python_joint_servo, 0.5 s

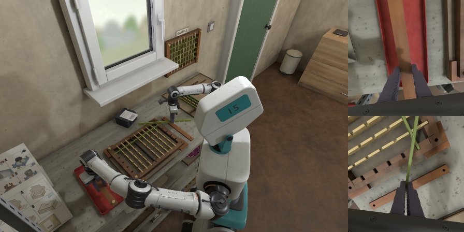R joints 90 77 -83 112 -87 96 12, 396 -380 97, 1 1 -100, 39 -92 0, 5. L joints 108 16 -125 48 -57 82 -6, 621 208 111, 0 0 -100, -50 -87 0, 29. Torso joints 314. Base. Camera 136 623 1147, 17 -70 -69, -96 -26 2
right.servo_j([1.575, 1.341, -1.452, 1.958, -1.523, 1.675, 0.214])
right.gripper.move(0.005)
left.servo_j([1.892, 0.287, -2.174, 0.841, -1.003, 1.425, -0.103])
left.gripper.move(0.029)
torso.move(0.314)
base.move(0.000, 0.000, 0.000)

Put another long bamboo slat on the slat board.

right.servo_j([1.535, 1.595, -1.419, 1.869, -1.533, 1.680, 0.250])
right.gripper.move(0.000)
left.gripper.move(0.000)
